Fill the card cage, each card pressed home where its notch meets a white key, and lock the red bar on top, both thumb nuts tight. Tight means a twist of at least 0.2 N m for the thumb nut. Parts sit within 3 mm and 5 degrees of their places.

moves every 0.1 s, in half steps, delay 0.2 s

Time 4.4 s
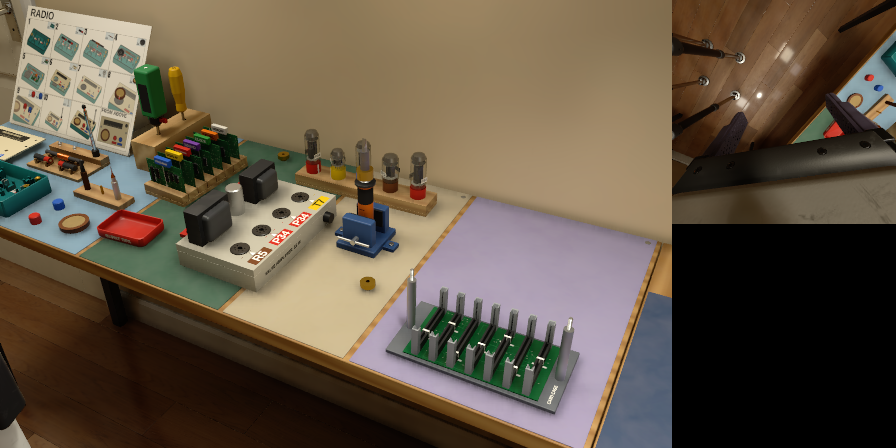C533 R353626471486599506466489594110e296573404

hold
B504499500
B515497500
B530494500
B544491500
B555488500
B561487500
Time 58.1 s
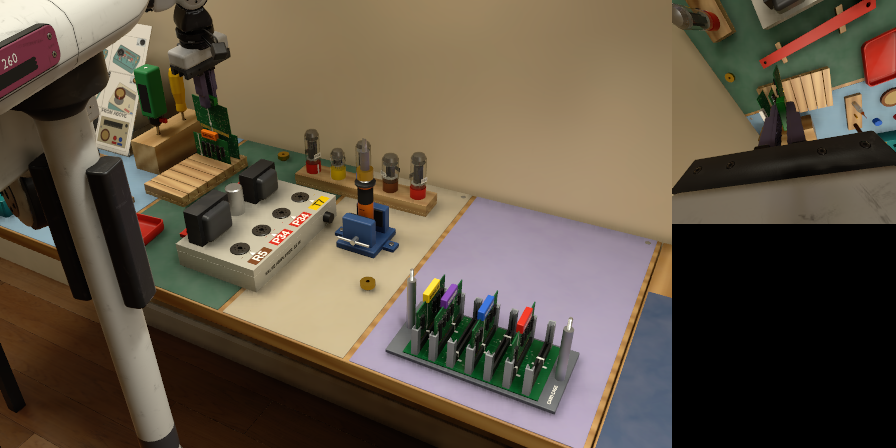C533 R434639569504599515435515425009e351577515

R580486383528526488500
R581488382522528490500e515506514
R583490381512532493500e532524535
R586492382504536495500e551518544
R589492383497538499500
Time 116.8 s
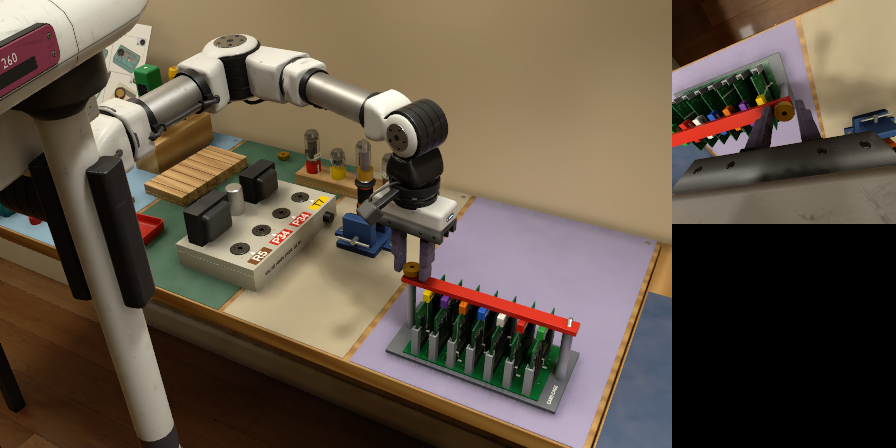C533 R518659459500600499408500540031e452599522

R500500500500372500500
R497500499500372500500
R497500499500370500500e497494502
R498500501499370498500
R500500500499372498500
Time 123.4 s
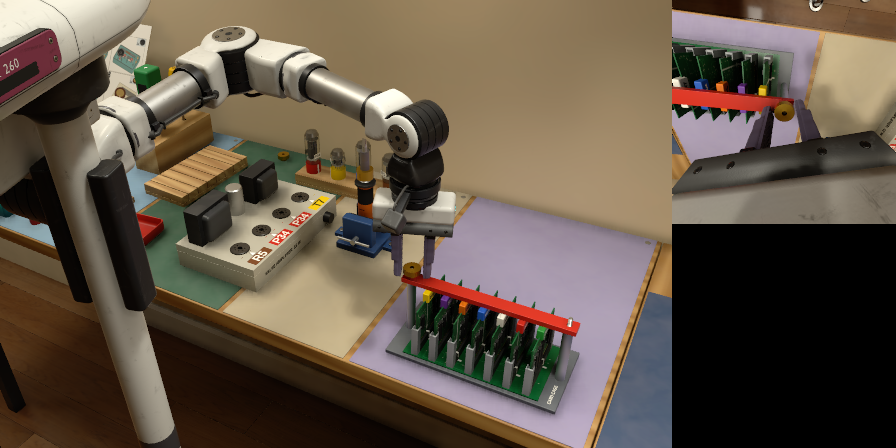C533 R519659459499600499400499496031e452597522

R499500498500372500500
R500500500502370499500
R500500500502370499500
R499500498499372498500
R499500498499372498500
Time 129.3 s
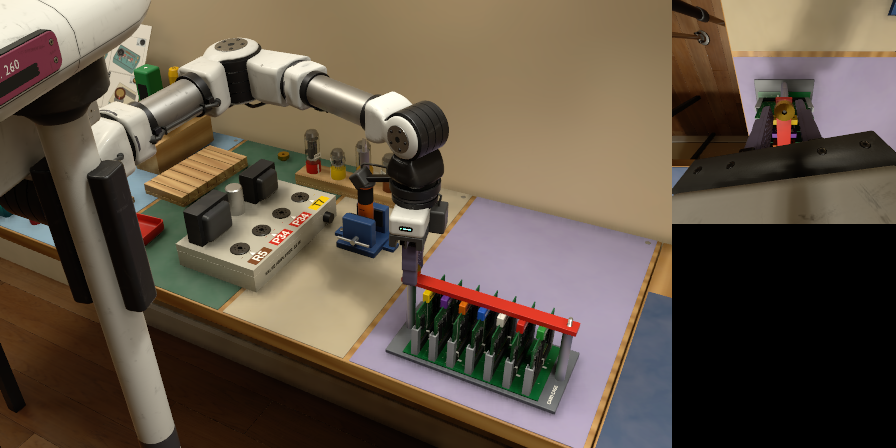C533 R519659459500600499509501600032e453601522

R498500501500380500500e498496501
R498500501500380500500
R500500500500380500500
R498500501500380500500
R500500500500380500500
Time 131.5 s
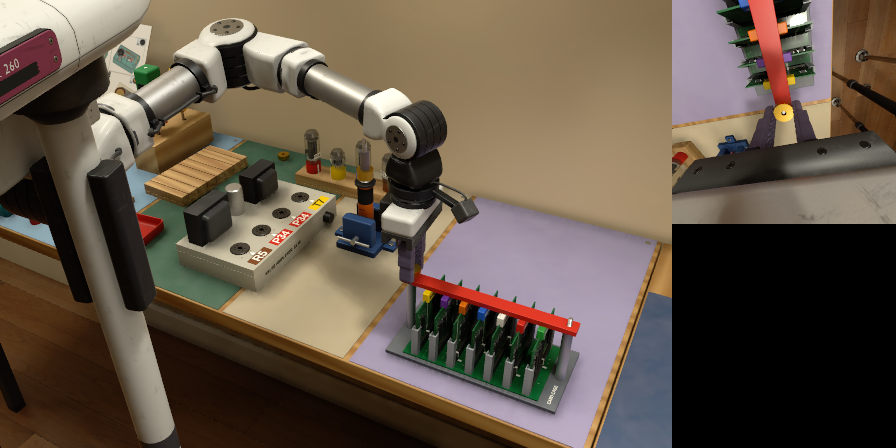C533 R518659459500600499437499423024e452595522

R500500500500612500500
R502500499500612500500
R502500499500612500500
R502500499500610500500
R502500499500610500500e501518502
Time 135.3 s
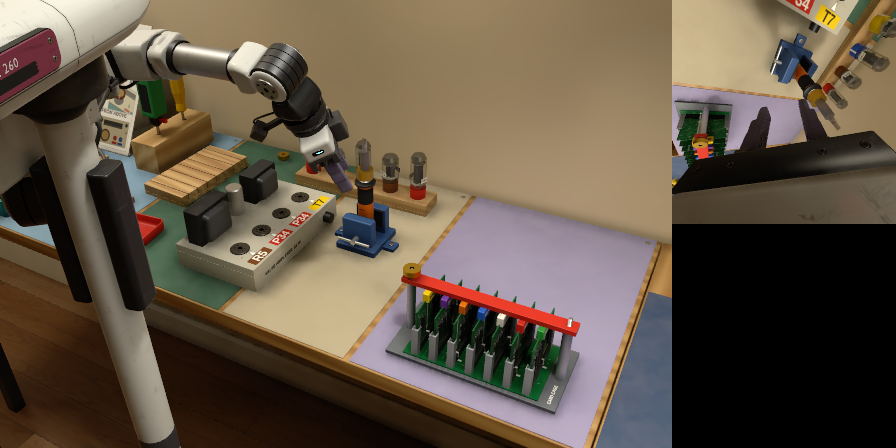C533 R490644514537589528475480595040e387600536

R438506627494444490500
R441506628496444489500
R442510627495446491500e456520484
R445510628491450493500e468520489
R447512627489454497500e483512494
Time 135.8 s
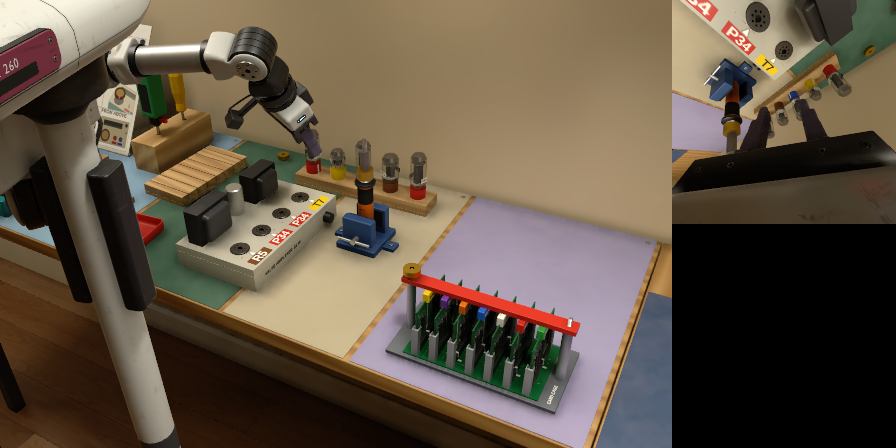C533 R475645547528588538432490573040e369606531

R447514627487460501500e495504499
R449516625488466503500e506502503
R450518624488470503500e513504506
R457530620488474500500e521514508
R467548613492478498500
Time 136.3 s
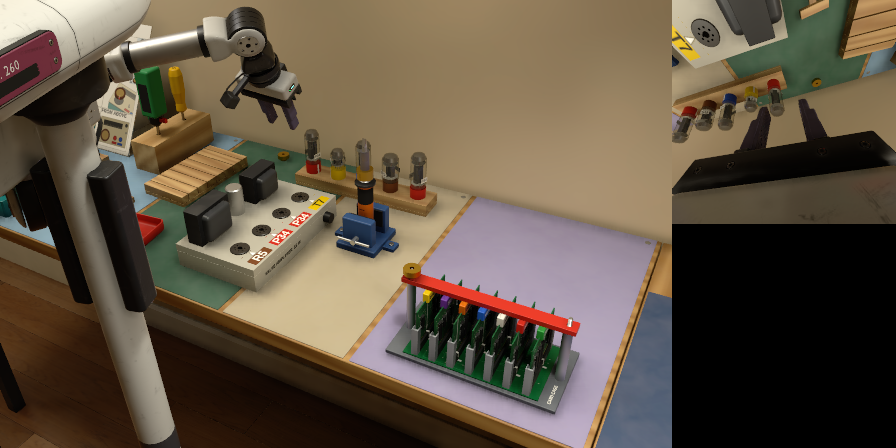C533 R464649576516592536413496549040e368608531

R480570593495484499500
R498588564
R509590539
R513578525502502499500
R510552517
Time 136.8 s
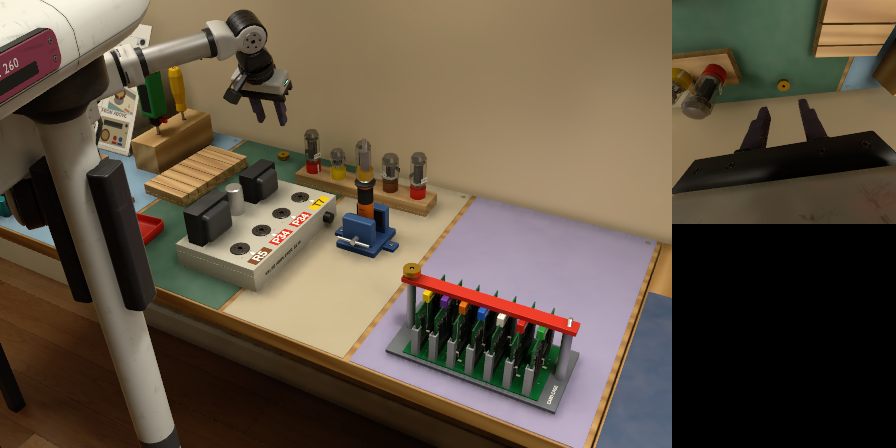C533 R459665599512594531406500535040e375616533

R507526508
hold
hold
hold
R502526508
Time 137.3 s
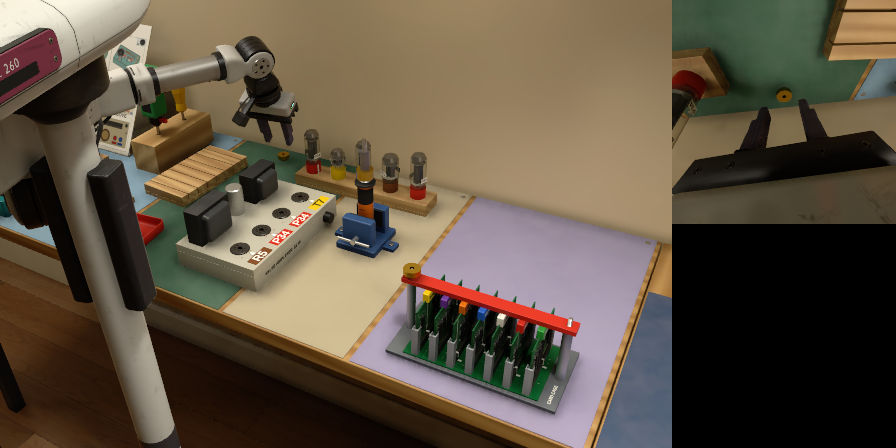C533 R460674602512594532407500536040e377619533

R504550514e513530499
R505556516
R505542513
R505526509
R503520505
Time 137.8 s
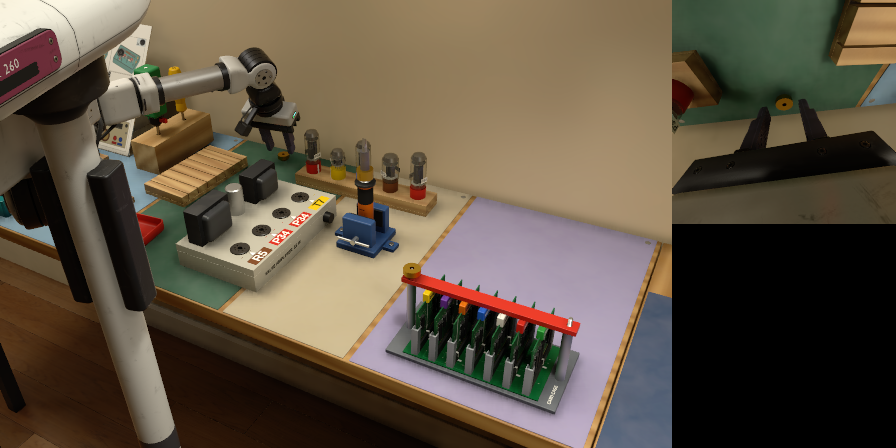C533 R461682604512594532407500536040e380624533

R500512504
hold
hold
hold
hold
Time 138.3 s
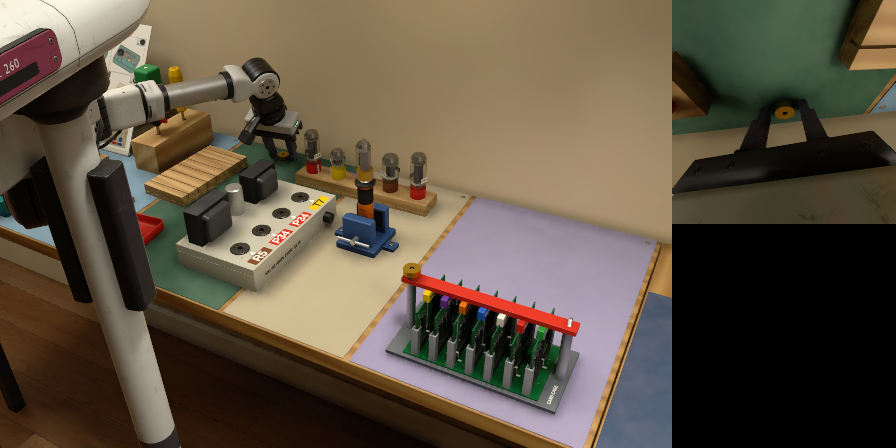C533 R462686605512594532407500536040e381625533

R500498500500500500460
hold
hold
hold
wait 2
R499496498
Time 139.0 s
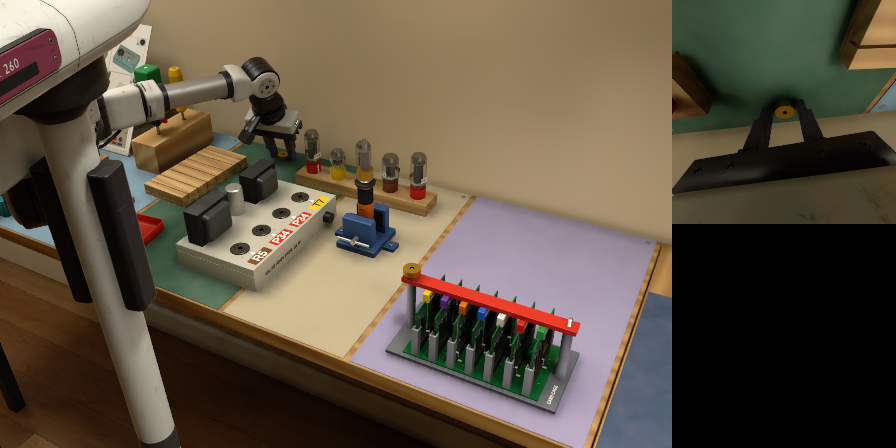C533 R462686605512594532407500536025e381625533

R496466489
R490430476
R489396465
R490384455e465450495
R499390436500504500500
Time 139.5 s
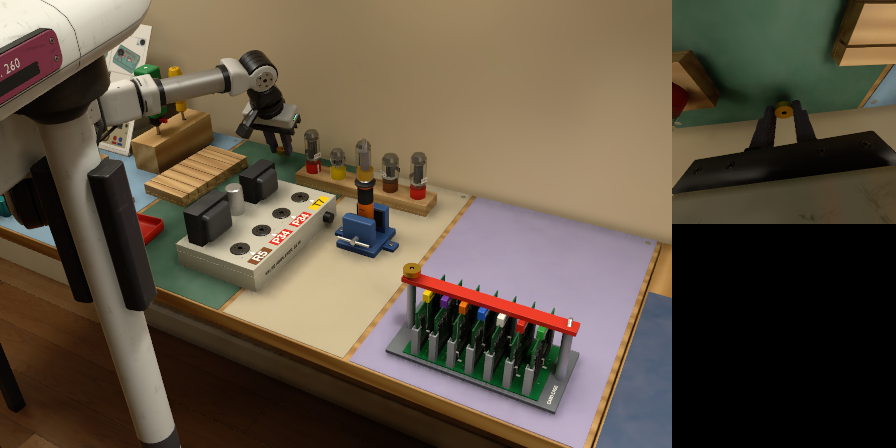C533 R460677602513594532407500536024e376619533

R511408417503506501500
R529434395504510500500
R542456382506512499500
R551472375507514496500e494498497
R553476373506514494500
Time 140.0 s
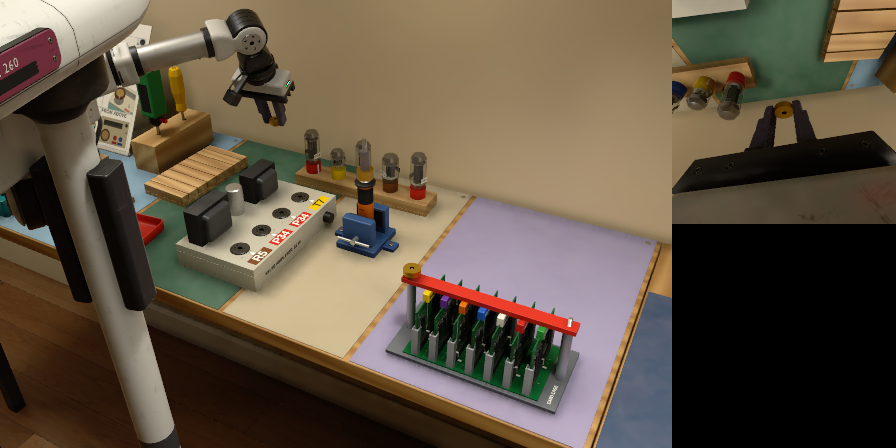C533 R462654583514593534409499541024e369610531

R553478373507518491500
R553478373505520492500
R556478374504522491500
R559480372502524492500e536498514
R561482371500526496500e551498519
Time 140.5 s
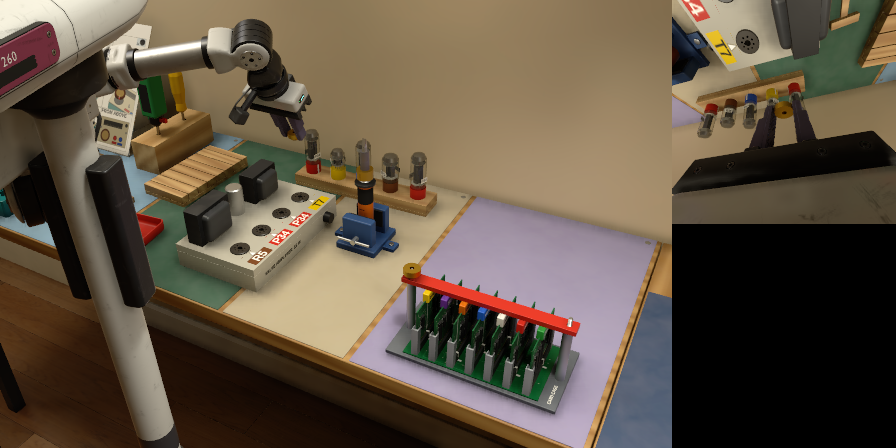C533 R474647551525589537415501553024e371609532

R562482373498528497500
R566484375497530499500
R571486377497530499500
R575490379496532500500e606488514
R577492383496532498500e609494508
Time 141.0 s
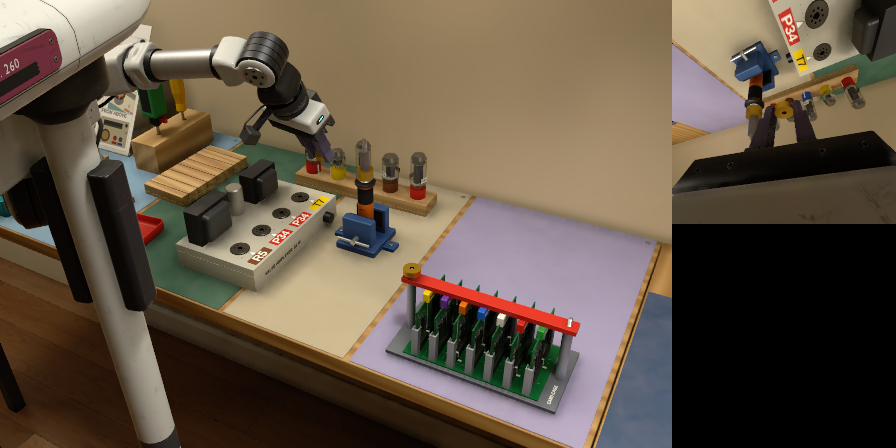C533 R489643519536588530430504572024e389606537

R580494383496532498500e615496502
R584494386498532497500e617492494
R587496388499532498500e620492487
R589500392499530498500e623494476
R592498397499528498500e622490467
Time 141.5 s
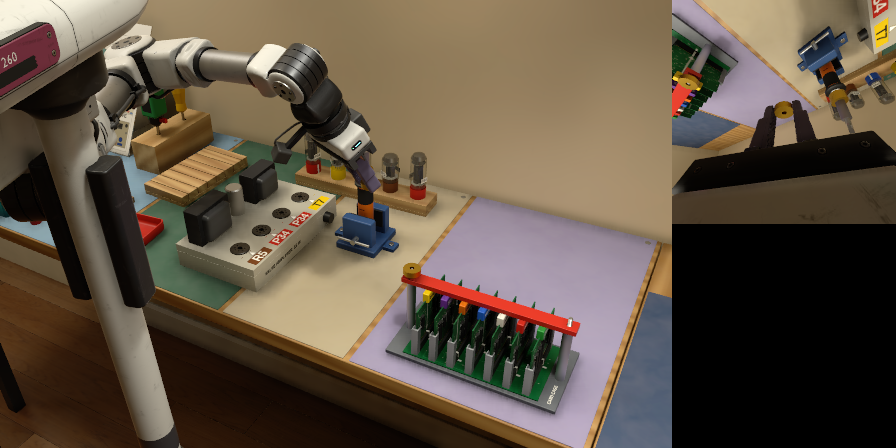C533 R509641489543589517452506588024e418604536

R592506397498526501500e618496460
R595504402498524504500e620492448
R598508403500520507500e619496439
R597508405501518509500e619494425
R597508405501516509500e612496418
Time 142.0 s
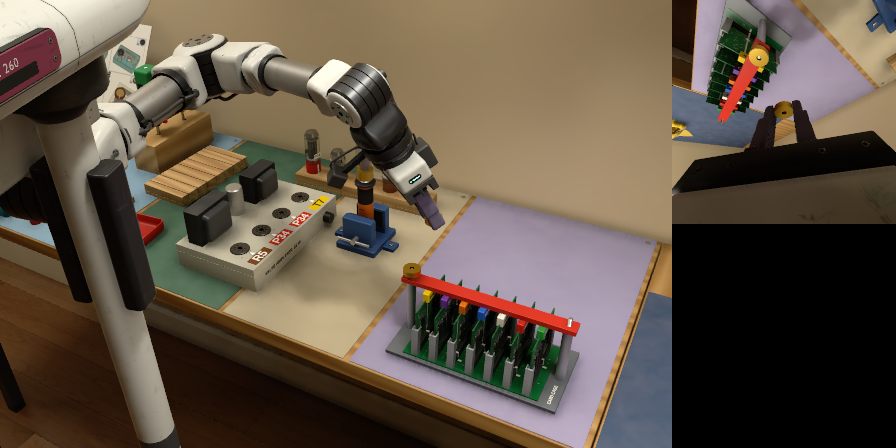C533 R534642461543590505475506597024e449601525

R598508407501516509500
R596512411502514511500
R590516421502510508500
R580520432503508505500
R565530452504506502500
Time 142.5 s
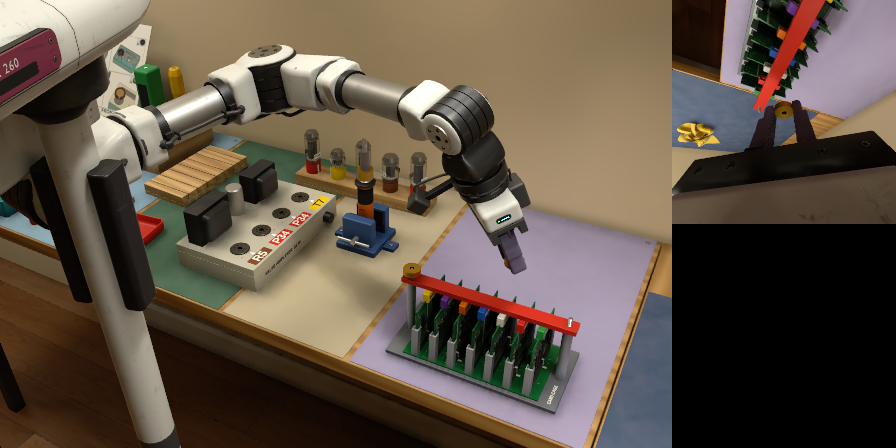C533 R556645439535594502487503599024e475600501

R548534472503504501500
R527526491502502499500
R511510498
hold
hold
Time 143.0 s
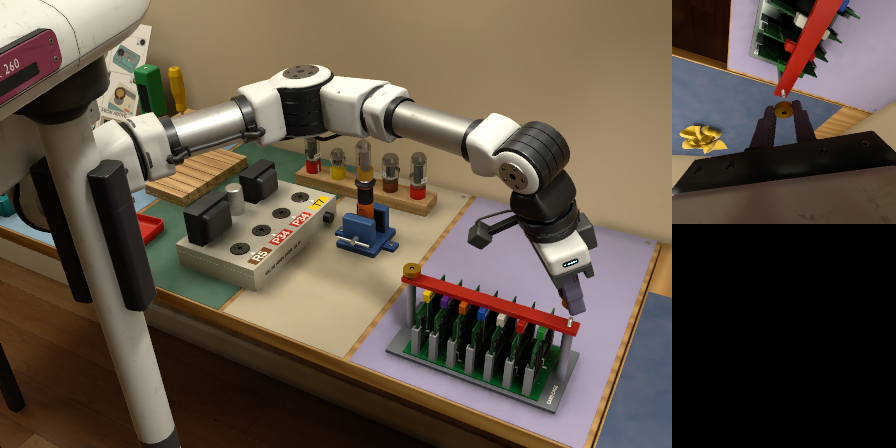C533 R568651429534594502491501600024e482602490

R499512503499500498500
R499524503
R499526503501500497500
R501520502
R500516500
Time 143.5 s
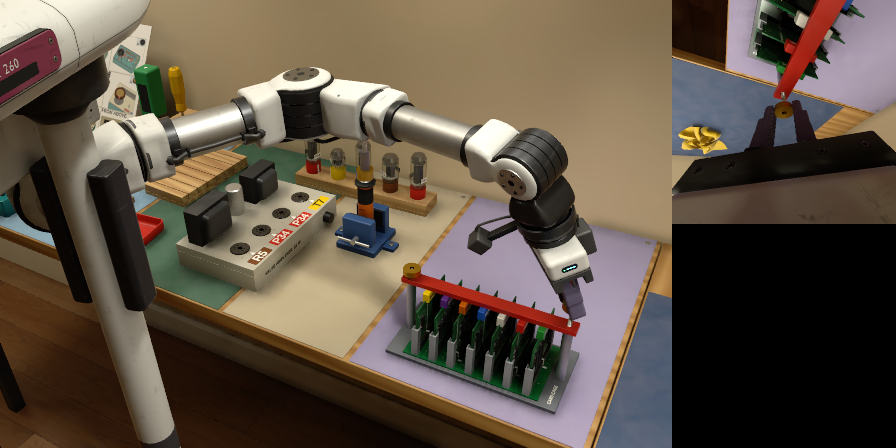C533 R568654430535594502491502600024e482604491

R500514500
R500512500
R500510500
hold
hold
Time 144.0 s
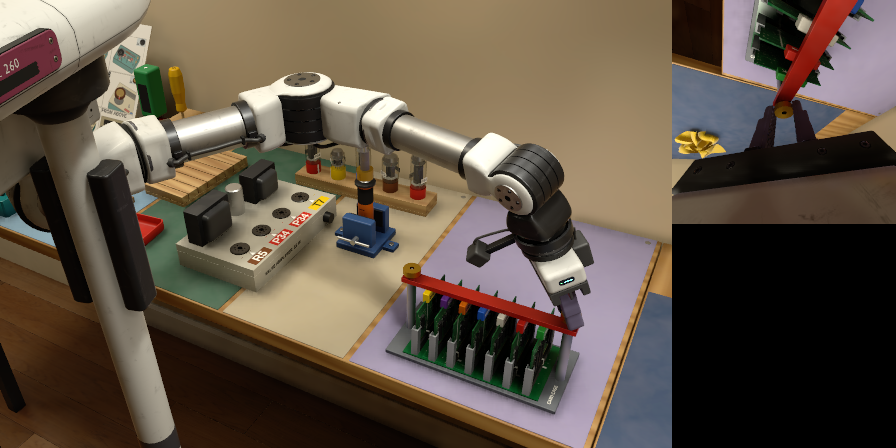C533 R568658430535594502491501600024e482605491

R498506501498500501510
hold
hold
hold
hold
R500500500500500500500
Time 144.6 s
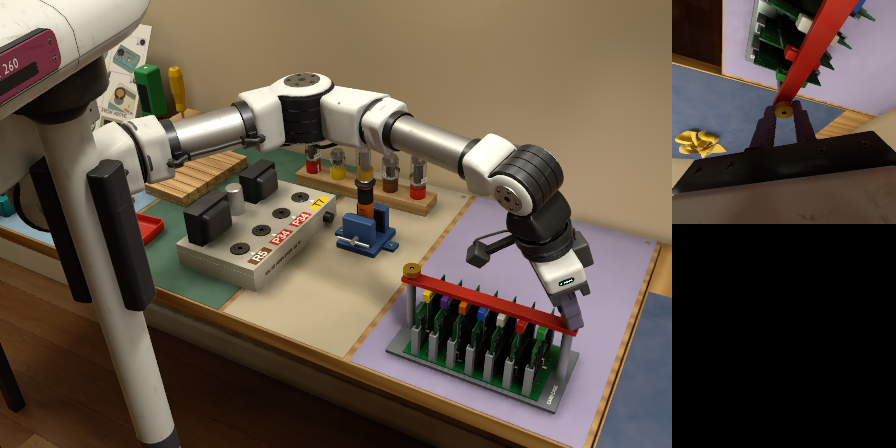C533 R568658430535594502491501600031e481606491

R500498500498476508500e511502480
R502498499495432519500
R502498499488396528500
R501498497482384529500
R498502501476382526500
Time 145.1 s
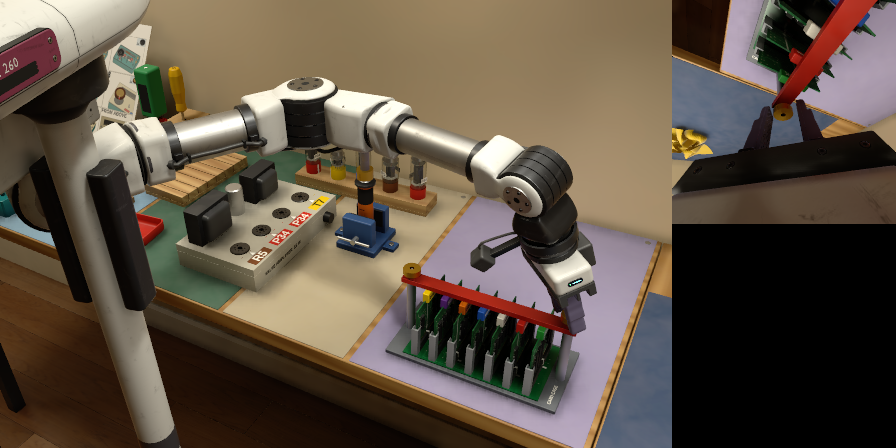C533 R568658430525596509462501593034e486605482

R497504499470382520500
R499504498475382513500
R500502500486382504500
R500500500496382500500
R500500500499382498500
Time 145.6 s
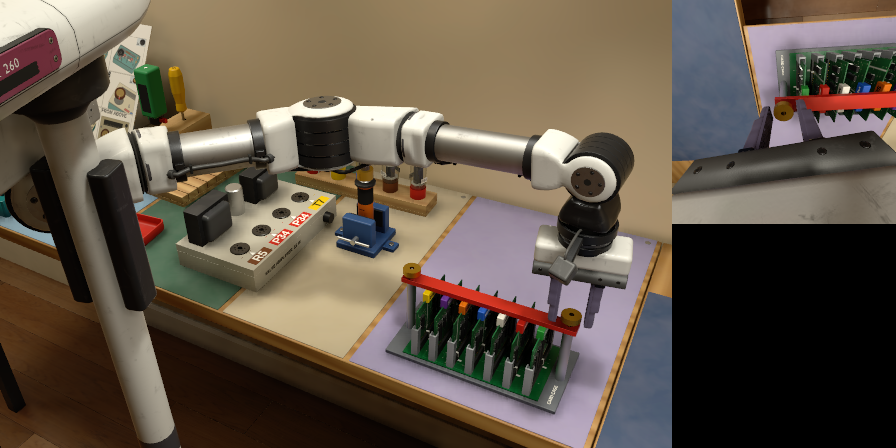C533 R568659430499600499401499515034e489607473

R500500500500382500500
R500500500500382500500
R500500500500382500500
R500500500500382500500
R500500500500380500500
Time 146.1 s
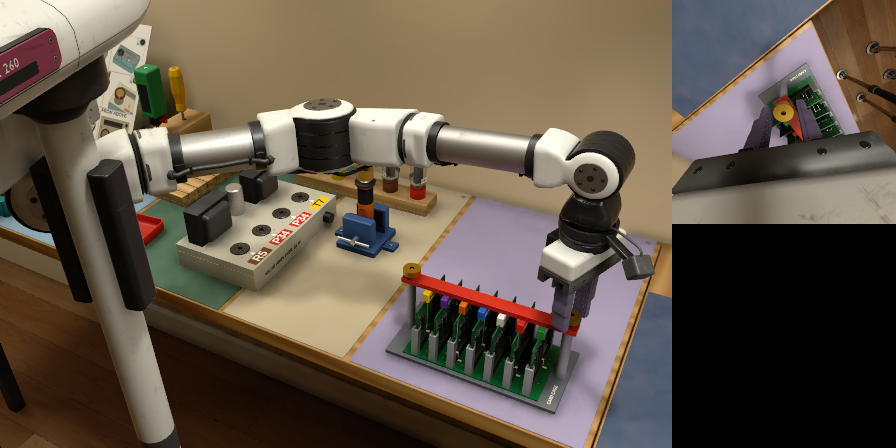C533 R568659430499600498436498423034e489608474

R502500499500380500500
R500500500500382500500
R500500500500382500500
R500500500500382500500
R500500500500382500500
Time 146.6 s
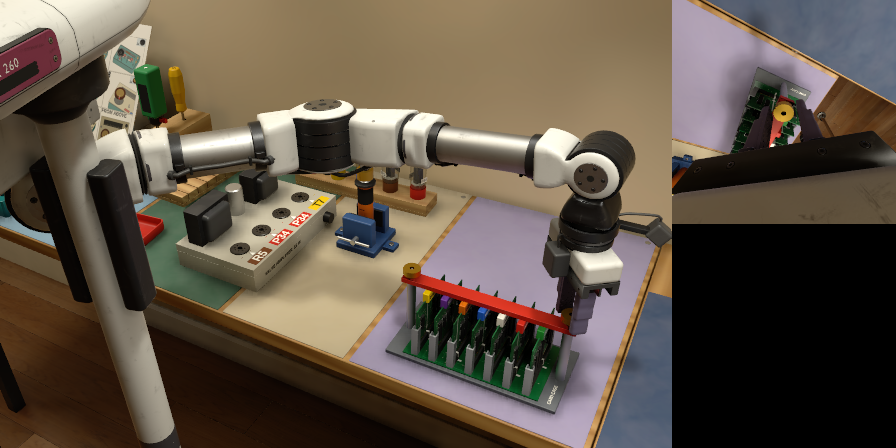C533 R568659430499600498533499406034e489608474

R500500500500382500500
R500500500501380502500
R500500500501380502500
R499500498500382500500
R500500500500382500500
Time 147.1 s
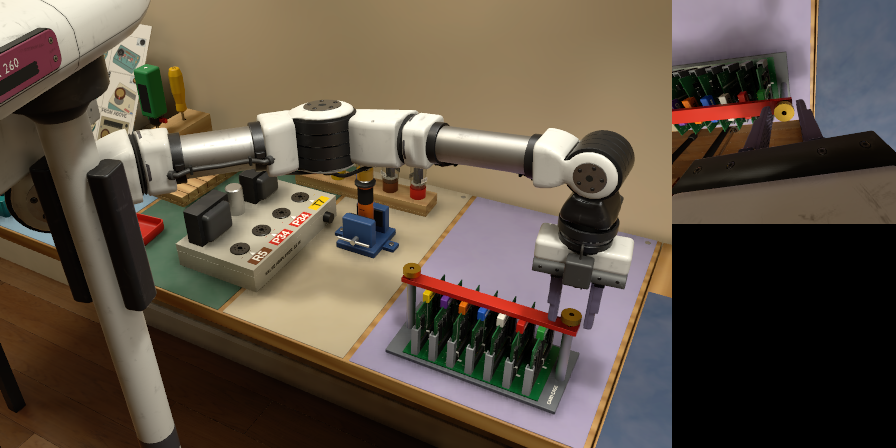C533 R568659430499600499598501480034e489608473

R500500500500382500500
R500500500500406500466
R500502500500450500500
hold
Re501536490
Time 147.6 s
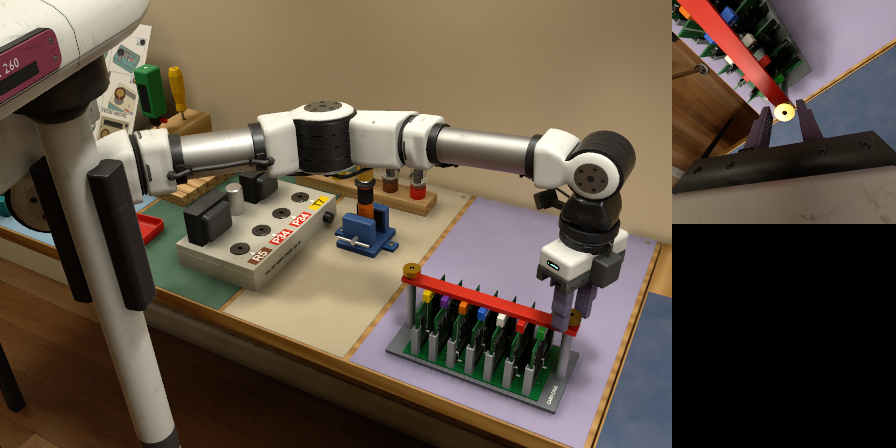C533 R568659430499600499575502566033e489608474

R499500498500500500500
hold
hold
hold
R499500498500550500500
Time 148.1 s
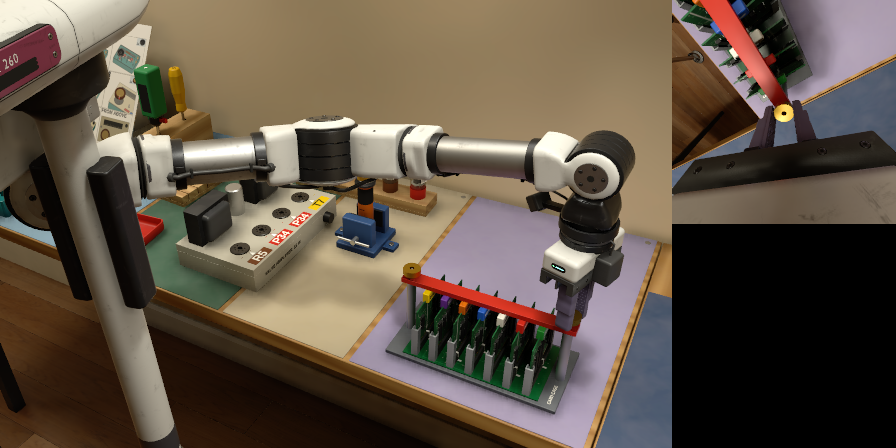C533 R568659430499600499574501568024e489613473

R499500498500600500500
R499500498500628500500
R499500498500630500500
R499500498500632500500
R499500498500632500500
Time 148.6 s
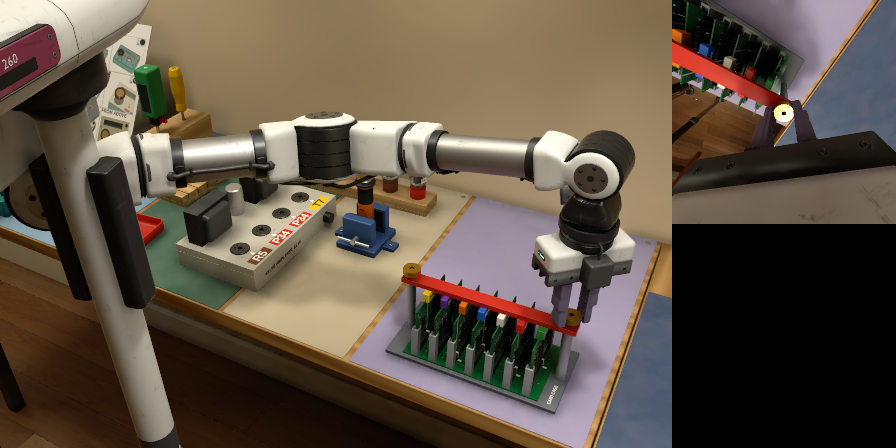C533 R568659430499600499600501499024e489611473

R499500498500630500500e500502500
R499500498500630500500
R499500498500632500500
R499500498500632500500
R499500498500630500500
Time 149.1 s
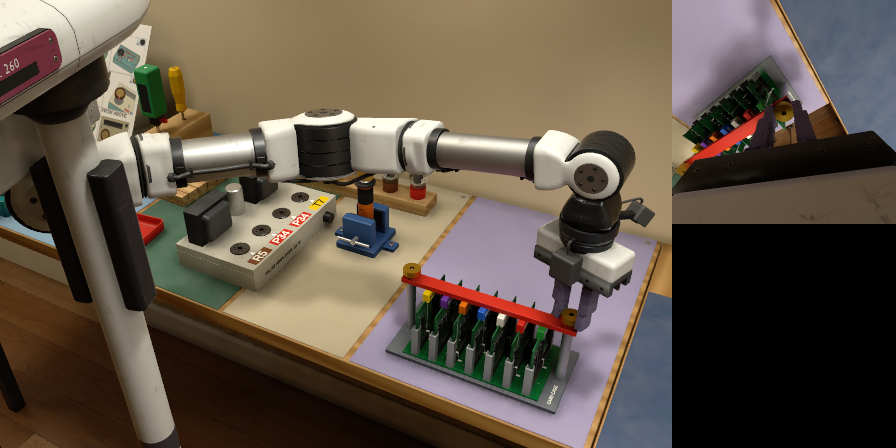C533 R568659430499600499542499409024e489610473

R499500498500630500500
R499500498500632500500
R499500498500632500500
R499502498500630500500
R499502498500630500500
